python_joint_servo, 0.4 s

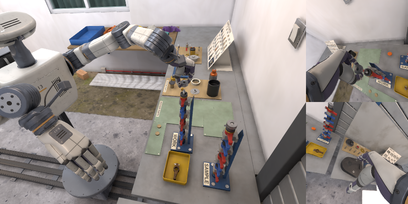R joints 121 47 -96 98 85 -81 51, 589 -211 404, 0 0 -100, 100 0 0, 96, tips 15 -12 123, 21 106 124, 4 106 125, -13 107 122, -28 104 102. L joints 114 19 -101 54 73 -102 87, 702 234 394, 0 0 -100, -50 -87 0, 16, tips 15 -24 124, 15 -65 125, 6 -45 62, -10 -43 56, -22 -42 51. Torso joints 653. Camera 906 -331 833, -41 62 -67, 87 48 -9
right.servo_j([2.118, 0.819, -1.673, 1.704, 1.479, -1.407, 0.897])
right.gripper.move(0.096)
right.move_thumb(0.015, -0.012, 0.123)
right.move_index(0.021, 0.106, 0.124)
right.move_middle(0.004, 0.106, 0.125)
right.move_ring(-0.013, 0.107, 0.122)
right.move_little(-0.028, 0.104, 0.102)
left.servo_j([1.998, 0.324, -1.764, 0.942, 1.267, -1.781, 1.525])
left.gripper.move(0.016)
left.move_thumb(0.015, -0.024, 0.124)
left.move_index(0.015, -0.065, 0.125)
left.move_middle(0.006, -0.045, 0.062)
left.move_ring(-0.010, -0.043, 0.056)
left.move_little(-0.022, -0.042, 0.051)
torso.move(0.653)

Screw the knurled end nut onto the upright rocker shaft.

right.servo_j([2.118, 0.818, -1.673, 1.705, 1.479, -1.408, 0.898])
left.servo_j([1.982, 0.281, -1.758, 0.899, 1.261, -1.779, 1.528])
left.gripper.move(0.001)
left.move_thumb(0.016, -0.039, 0.120)
left.move_index(0.017, -0.051, 0.121)
left.move_ring(-0.010, -0.042, 0.056)
